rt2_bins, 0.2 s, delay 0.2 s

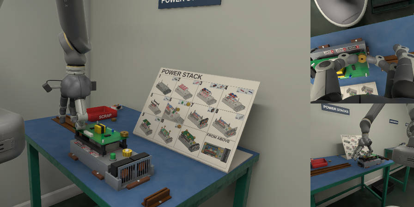R 425 65 103, 0 0 -100, 47 88 0, 18, tips 0 -22 157, 30 95 176, 0 19 160, -30 103 172. Base. Camera -133 -564 391, 84 49 -24, 52 -85 6

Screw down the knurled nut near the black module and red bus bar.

0 127 128 128 129 129 94 221 128 124 129 128 129 128 128 134 130 128 129 127 128 128 128
